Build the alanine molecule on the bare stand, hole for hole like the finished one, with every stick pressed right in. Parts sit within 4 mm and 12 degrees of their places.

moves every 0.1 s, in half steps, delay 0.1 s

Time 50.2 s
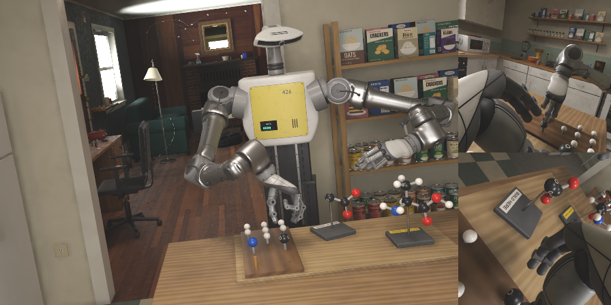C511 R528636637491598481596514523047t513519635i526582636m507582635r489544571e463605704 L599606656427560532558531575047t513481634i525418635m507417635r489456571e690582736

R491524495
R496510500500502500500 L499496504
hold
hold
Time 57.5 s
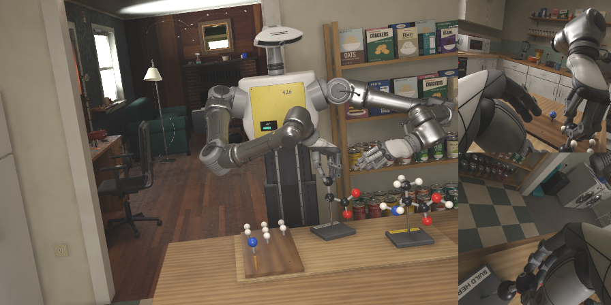C511 R570615664505598483582505557019t516534633i528571635m507566634r489546561e479592693 L599606657427560532558531575047t513481634i525418635m507417635r489456571e690582736

R496520500t503530488i496483495m499489495
Rt503530488
R497510503t503530488
R497506503t503530488
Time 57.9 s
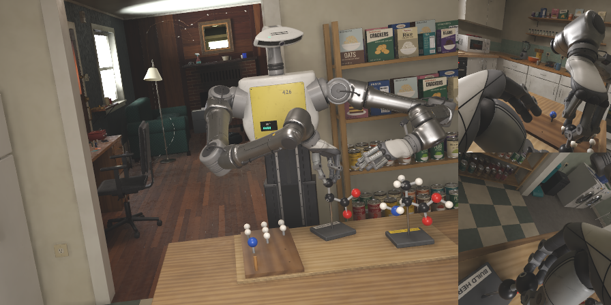C511 R569616664505598484582505557019t516534633i527571636m506566634r489546560e479592693 L599606657427560532558531575047t513481634i525418635m507417635r489456571e690582736

R497502503t503530488
R497498503t503530488i496482494
R496496505t503529488
Rt503529488
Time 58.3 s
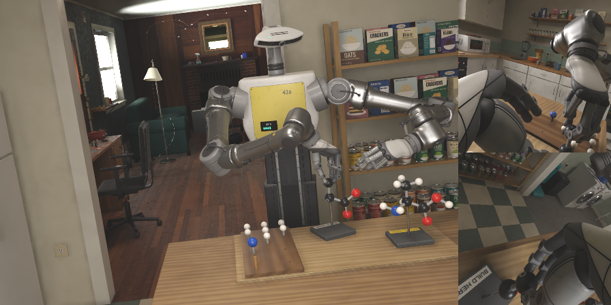C511 R569616664505599484582505557018t516535633i527572636m506566634r489546560e479592693 L599606656427560532558531575047t513481634i525418635m507417635r489456571e690582736

Rt503529489
R499498504t502528489
Rt502528489
Rt501515495i498490497m500494497 Lt501496500i500503500m500503500
Rt500500499i500499500m500500501 Lt501493500i500506500m500506500
Rt500499500i500501500m500501500 Lt502490500i500509500m500509500
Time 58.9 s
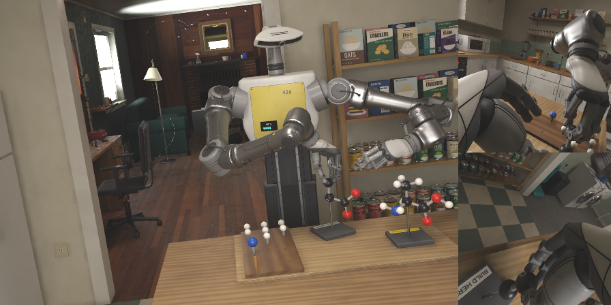C511 R569616664505599484582505557019t516535633i526572636m506566634r489546560e479592693 L599606656427560532558531575046t513480634i525418635m507418635r489456571e690582736

Lt502489500i500511500m500511500
Rt500500501i500501500m500502500 Lt502489500i500511500m500511500
Rt500500499m500502500 Lt500497499i500501500m500501500
Rt499496499i500505499m500506500r500500501 Lt500493498i500503499m500503499r500500498
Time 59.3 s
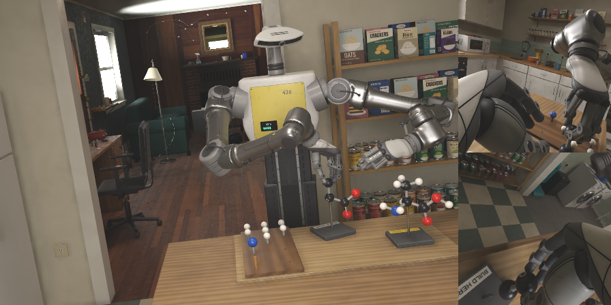C511 R569616664505599484582505557023t516532634i527574636m506567634r489546560e479592693 L599606656427560532558531575022t516468634i525430635m507430635r489456571e690582736

Rt498490499i499507499m500509500r500498505 Lt500499500i500502500m500502500r501500500
Rt498487501i499509500m501512501r501497507 Lt500501500i500501500m500501500r500500501
Rt498491501i499505500m501509501r501497507 Lt500497499i500502499m500502499r500500499
Rr500499506 Lt500500501i500501500m500502500r500500501
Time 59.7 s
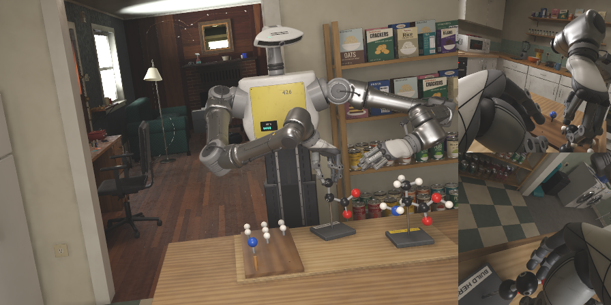C511 R569616664505599484582506557039t514524633i526581635m506576635r489544564e479592693 L599606656427560532558531575016t516465634i525433635m507433635r490456571e690582736

Rm500502500r500500504 Lt500499500i500501500m500501500r500501500
Ri500499500 Lt500495499i500502500m500502500r500500499
Rr500500502 Lt500500501i500500501m500501500r499500500
Lt500499500i500499500m501500500r500499500
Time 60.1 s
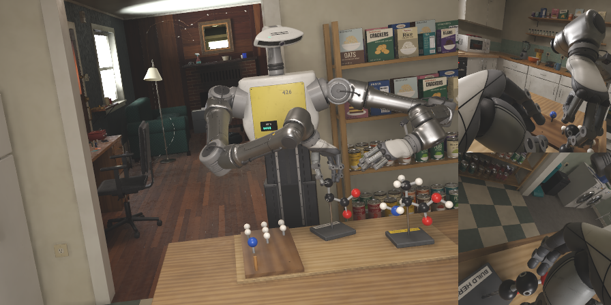C511 R569616664505599484582505557047t513519634i525582635m507582635r490543570e479592693 L599606656427560532558531575011t517462633i525434635m507434635r489457570e690582736

Lt500495499i500502500m500502500r500500499
L496500505496498499500t500500499i500501500m500499501r500500501
L492504510494496500500t499503501m500500501
R499492504 L488508515487492501500r500500501
R498480506 L483512521480488503500
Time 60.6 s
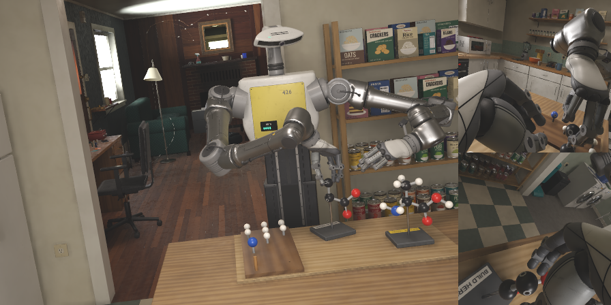C511 R569616664505599484582505557047t513519634i525582635m507582635r489543571e479592693 L598607657427561530558532575010t517461633i525435635m507435635r489457571e690582737

R495470507 L479518526475486503500e506516541
R491462507498502499500 L478522530473484505500
R472468500498510499500e469474492 L478526530469482503500
R443482491498520499500e438482500 L478528530469480503500
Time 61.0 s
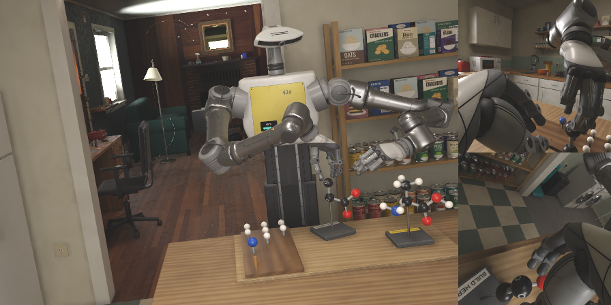C511 R569610664505598483582506557047t513519634i525582635m507582635r489543571e478589692 L594610661423563512549546574014t516464635i525435635m507435636r489456571e692584746

R420498480499528497500 L477530527469480503500
R410508477500532496500 L479532526469480503500
R412516473499534497500 L484532524469480503500
R416522472499532497500 L489534524468482505500
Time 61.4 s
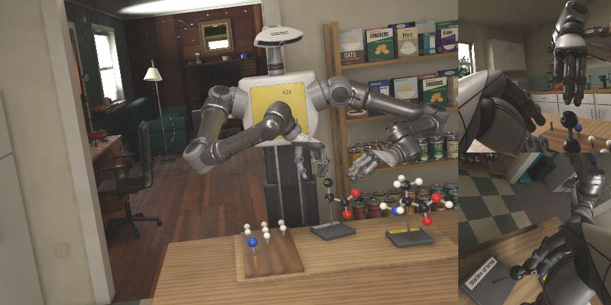C511 R554609661503598481591505541047t513519634i525582635m507582635r489543572e463589694 L590617665422561486538563568014t516464635i525435635m507435636r489456571e691592758

R422528470499532497500 L488534521468482505500
R425532467500532496500 L484532520469480503500
R426536465500534496500 L478526519469480503500
R426542465498534495500 L475520520469482503500
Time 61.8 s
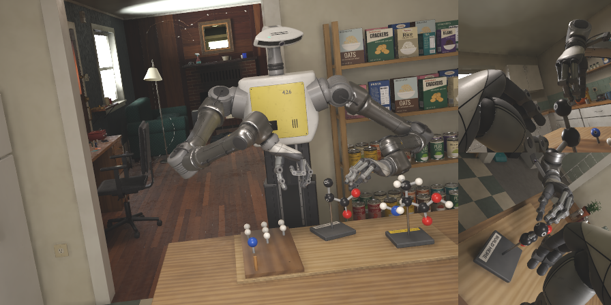C511 R538615654501598481598502518047t513519634i526582635m507582635r489543572e448593702 L588624668424553462527579556014t516464635i525435635m507435636r489457571e678613775

R429540468498532495500 L471516519469482503500
R430540469498534495500 L469512520469482503500
R432536470496534494500 L468510518471482504500
R434536471496534494500e471528542 L468506518473484503500
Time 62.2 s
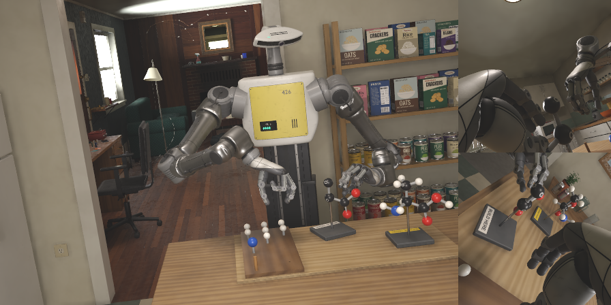C511 R522624646500598480600499493047t513519634i526582635m507582635r489543572e439598710 L583627671430540441518590539014t516464635i525435635m507435636r489456571e650634792

R436536471496534494500 L471504515480486503500e399528528
R438534472496534494500 L481502510484490502500e439514515
R445536475496532494500 L489500506490494503500e468508505
R453540478496528494500 L497498503496498500500e487504499
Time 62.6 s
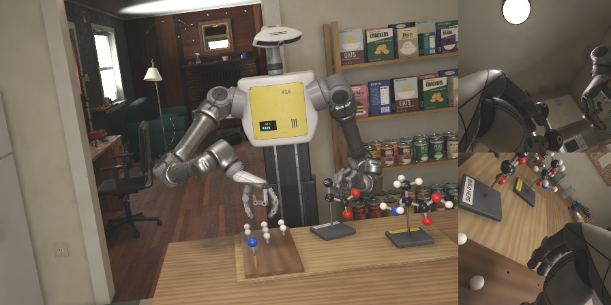C511 R509632639499597478595493468047t513519634i526582635m507582635r489543572e432604719 L577628673436528429513596526014t516464635i525435635m507435636r489457571e628640799

R465540485497520497500 Le500502496
R482534491496510499500
R495524496
R500510500
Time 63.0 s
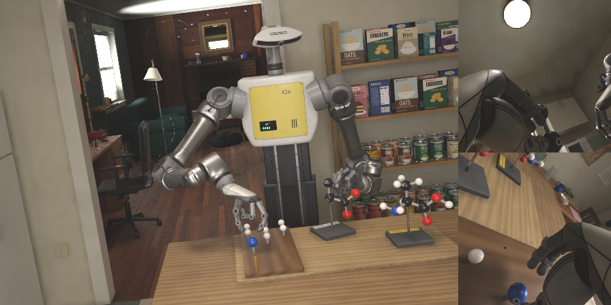C511 R501640635499597476589490455047t513519634i526582635m507582635r489543572e430608725 L576628673437527427513596524014t516464635i525435635m507435636r489457571e626641800

hold
hold
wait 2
R502498501 L502502501
hold
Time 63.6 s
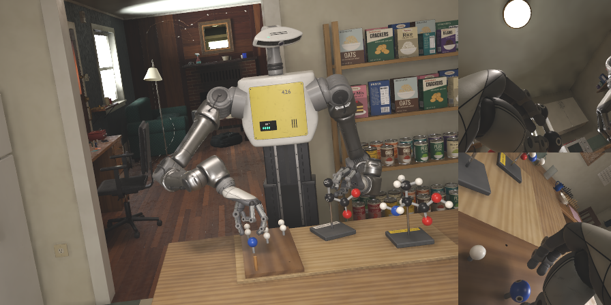C511 R501641635499597475589489455047t513519634i526582635m507582635r489543572e431609725 L577628673436527428513596524014t516464635i525435635m507435636r489457571e626641800

hold
L501498503
hold
R501500503500502500500t500502500i500498500m500499500
R501512498t501505500i500495500m500495500
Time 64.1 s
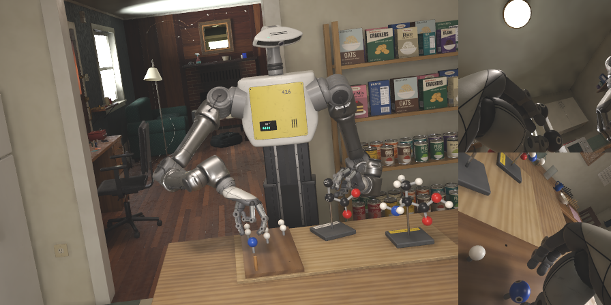C511 R501641635499597475588489455047t513519634i526582635m507582635r489543572e431609725 L577628673436527428513596524014t516464635i525435635m507435636r489457571e626641800

R501524496500502500500
R500526496500502500500t501504500i500495500m500495500
R501522496t501504500i500495500m500495500
R501512498i500495500m500495500
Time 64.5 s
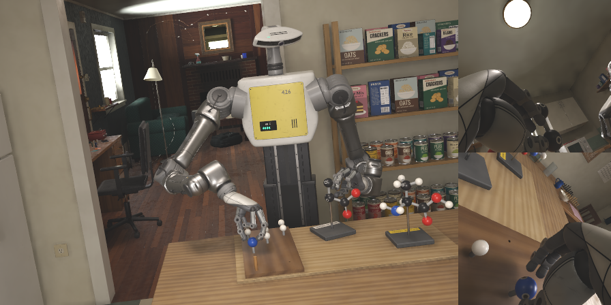C511 R501646634499597476588490453036t514524634i525576635m507576635r489543572e432610725 L577628673436527428513596524014t516464635i525435635m507435636r489457571e626641800

R500504500t501504500i500495500m500495500
Rt501504500i500495500m500495500
R501498503i500495500m500495500
Rt500501500i500497500m500495500
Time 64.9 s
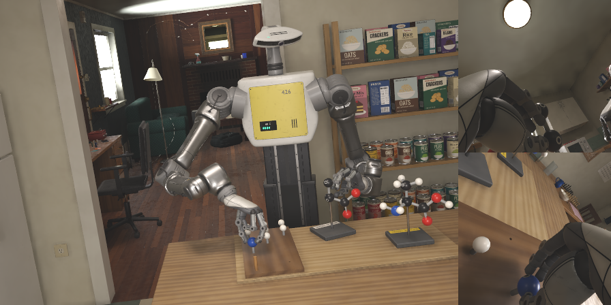C511 R501648633499597476588490453026t515528634i526570636m507570635r489543572e433611726 L577628673436527428513596524014t516464635i525435635m507435636r489457571e626641800

Ri500499500m501500500
Rt501506499i500497499m500499499r500500499
Rt501513497i499495498m500497498r500500497
Rt501516496i499493498m499494497
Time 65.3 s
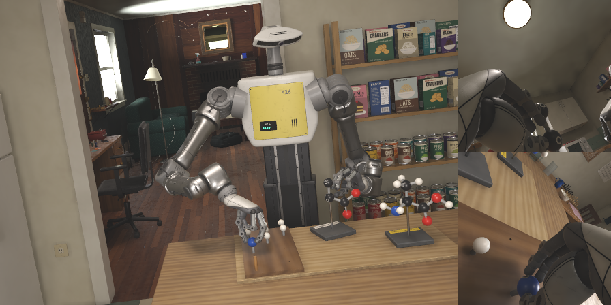C511 R501647633499597476588490453024t515528634i526569636m507569635r489543571e433611726 L577628673436527428513596524014t516464635i525435635m507435636r489457571e626641800

Rt501514497r500500497
Rt500509498i499494499m500495499r500500497
Rt500504499i499496499m500497500r500500497
R501494503t500504499r500501497
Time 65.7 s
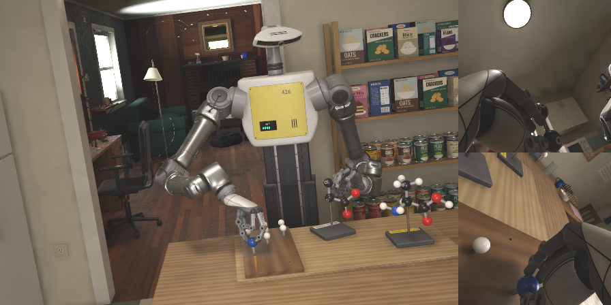C511 R501647633498597476588490453021t515531634i526568636m507568635r489543567e433611726 L577628673436527428513596524014t516464635i525435635m507435636r489457571e626641800

R501484503t500505499
R499476502
R497470503503502499500t500508499i500495499m500497499r500501500
R488460508507502498500t500510498m500496499r500501499
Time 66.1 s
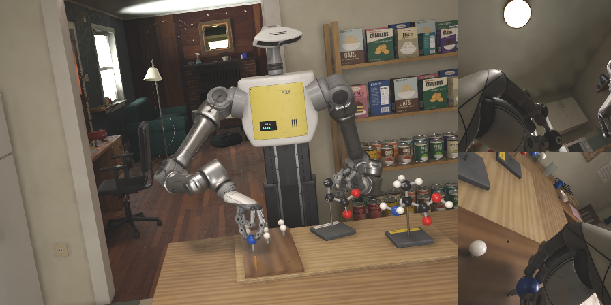C511 R501644634499597476588490453021t515530634i525568635m506567635r489544565e432610725 L577628673436527428513596524014t516464635i525435635m507435636r489457571e626641800

R477452515513504494500t500511497i499494498m500495498
R461452524523506491500t501512497i499493498m500494498r500501498
R451458528530508490500t501513497i498492498m500493498
R453466527532508489500t501514496m500493497r500501498
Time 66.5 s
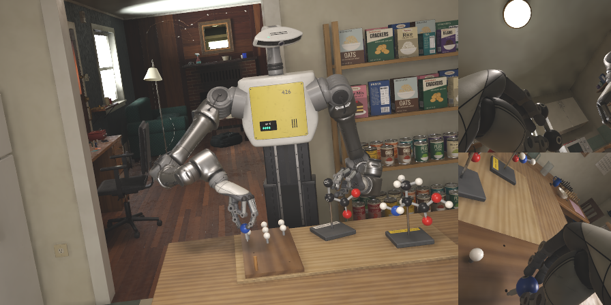C511 R495635637502599488586492449020t515531634i526567635m507567635r489546563e428606724 L577628673436527428513596524014t516464635i525435635m507435636r489457571e626641800

R467476526535510488500t501514496r500501498
R487482518535510488500t501514496
R508488514535510488500t500514496
R522492510535508488500t500514496
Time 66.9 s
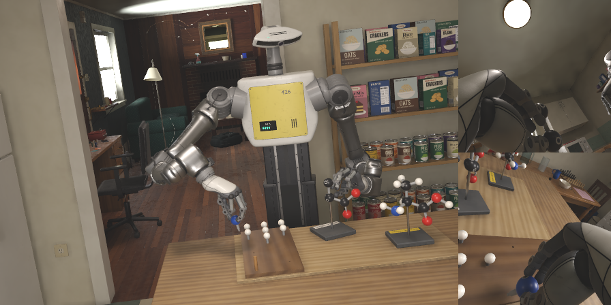C511 R490630643512599512581497442020t515531634i526567636m507567635r489547561e425602724 L577628673437527428513596524014t516464635i525435635m507435636r489457571e626641800

R531496508535508488500t500514496r500500499
R539498504535510488500t500514496
R545500505534510489500t500514496
R552502503532510489500t500514496
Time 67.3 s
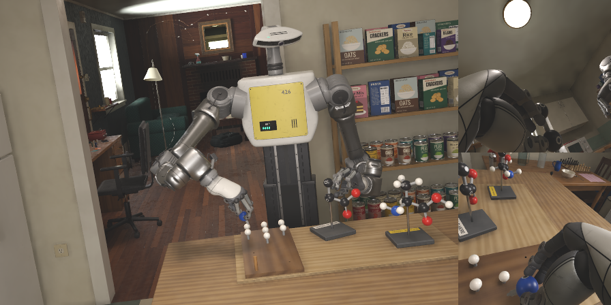C511 R497630645522591535577506436020t515531634i526567636m507567635r489547560e431601718 L577628673437527428513596524014t516464635i525435635m507435636r489457571e626641800

R555504502533508487500t500514496
R558506501533508487500t500514496
R560506499533510487500t500514496
R562506500532510489500t500514496
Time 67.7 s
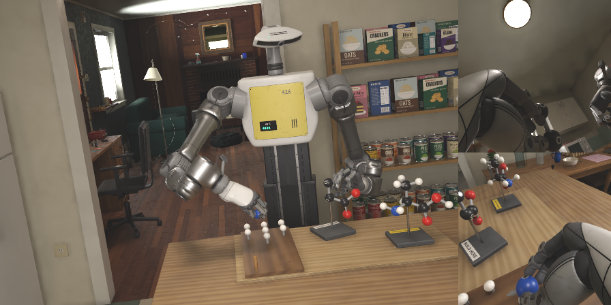C511 R509630645533577554574515434020t515531634i526567636m507567635r489547560e440602712 L577628673437527428513596524014t516464635i525435635m507435636r489457571e626641800

R561506502532510489500t500514496
R559506501532510489500t500514496
R559506503531508486500t500514496
R553504507528506487500t500514496e516476476
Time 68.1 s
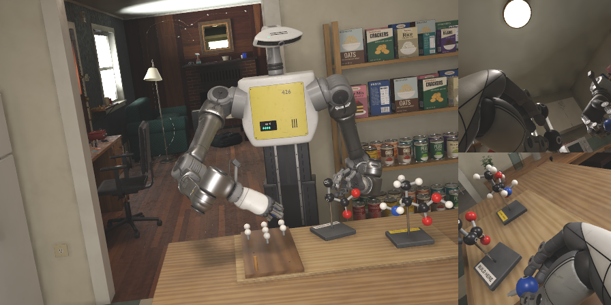C511 R523631646543559569571525434020t515531634i526567636m507567635r489547560e451604707 L577628673437527428513596524014t516464635i525435635m507435636r489457571e626641800

R542506508525508490500t500514497e485450473
R528506504524510494500t500514497e484450475
R534508507527510491500t500514496e504466478
R541508509530510488500t500514496e515474478
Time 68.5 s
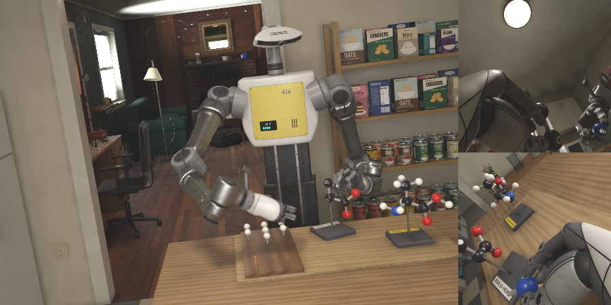C511 R532632647550541576570532436020t515531634i526567636m507567635r489547560e452597702 L577628673436527428513596524014t516464635i525435635m507435636r489457571e626641800

R548508510533510487500t500514496e522480481
R547508512533512487500t499514496m500492497e524488481
R546508513533512487500t499514496e527496487
R546508515533510487500t499514496e530498490
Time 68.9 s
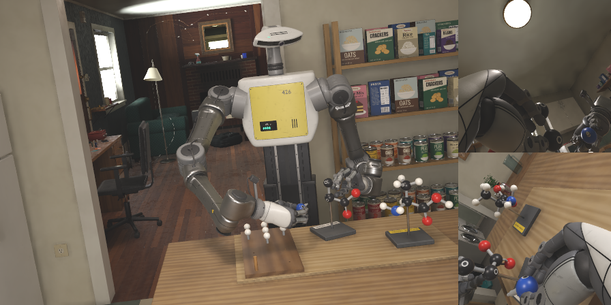C511 R542633649558517579569541440020t515531634i526567636m507567635r489547560e456593698 L577628673436527428513596524014t516464635i525435635m507435636r489457571e626641800

R542506514530510488500t499514496e528500489
R536506512527508491500t499514496e526500493
R528504511520506493500t499514496e521502495
R519500507515506495500t499514496e514504497
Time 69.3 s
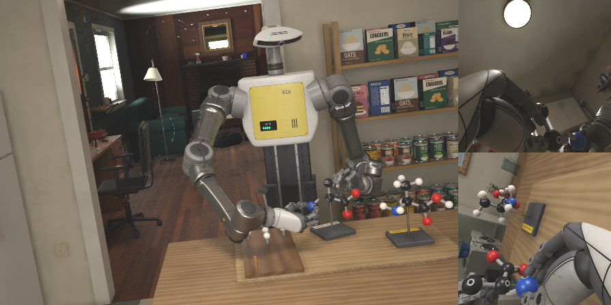C511 R551634651563495577569548446020t515531634i526567636m507567636r489547560e461592696 L577628673436527428513596524014t516464635i525435635m507435636r489457571e626641800

R510500506t499514496e507502498
Rt499514496
Rt499514496
R497496503500500500500t499514496
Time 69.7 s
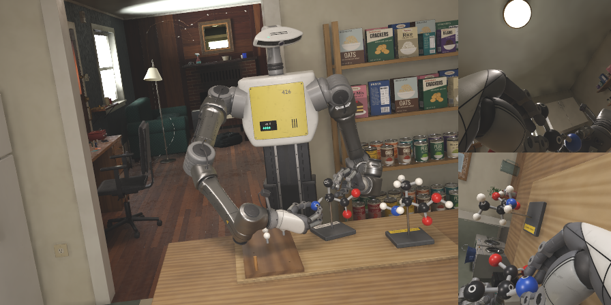C511 R553634651565491575569549447020t515531634i526567636m507567636r489547560e463592696 L577628673436527428513596524014t516464635i525435635m507435636r489457571e626641800

R499498502t499514496
R504502501501498498500t499514496 L494500498e511502489
R509506499t499514496 L490502492e515502482
R512508496500498500500t499514496 L487504489e517502477
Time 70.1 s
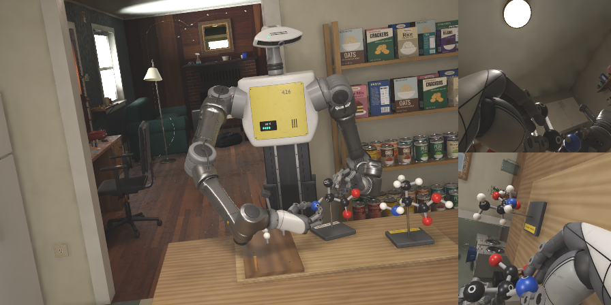C511 R554635651564490576570549448020t515531634i526567636m507567636r489547560e464593696 L576628672436527428513596524014t516464635i525435635m507435636r489457571e627641799

R515510495500498500500t499514496 L485504488e516504476
R511508498501496498500t499514496 L486504491e508504479
R508504501t499514496 L491502495e501504485
R505498504t499514496 L494500498
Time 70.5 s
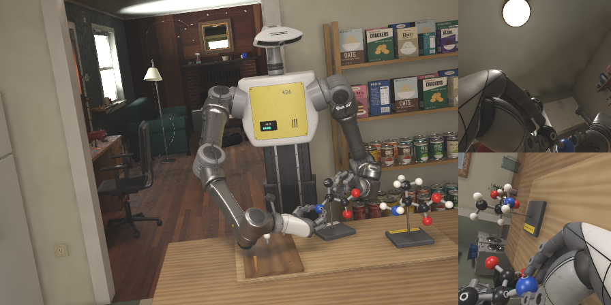C511 R556637650563489577571549449020t515531634i526567636m507567636r489547560e471595696 L574630670436527428513596524014t516464635i525435635m507435636r489457571e629641796

R503496508t499514496 L496500500
R501494509t499514496 L496498500
R502496507t499514496 L496500499
R502496507t499514496 L494500498500502500500
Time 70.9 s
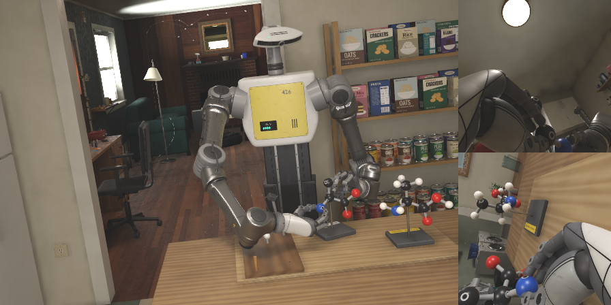C511 R557637651563489577571549449020t515531634i526567636m507567636r489547560e471595696 L573630669436527428513596524014t516464635i525435635m507434636r489457571e629642795

R503496508t499514496 L494500498
R505494508t498514496 L494500498
R506494511t498514496 L494502498m499502499
Rt498514496
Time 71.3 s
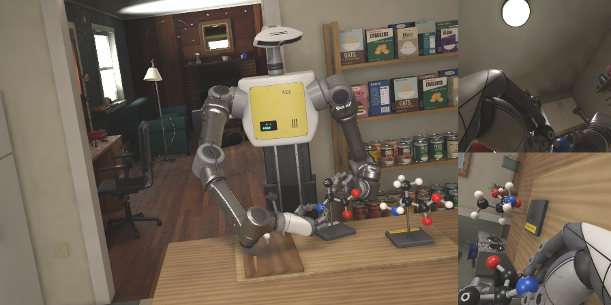C511 R558637651563489577571549449020t515531634i526567636m507567636r489547560e470595696 L573630668436526428513596524015t516465635i525435635m507433636r489457571e629642794

Rt498514496i499493498 Lt500499499m499503499
Rt498514496
Rt498514496 Lm500504499
Rt499517495i499491497m499491496
R506496511503498499500t500527490i498486495m499486493r500500501 Lt500496499i500501500m501503499
R508496512504496495500t501531488i497484494m499484492 L494502498t501493498i500503499m500504498r500500498
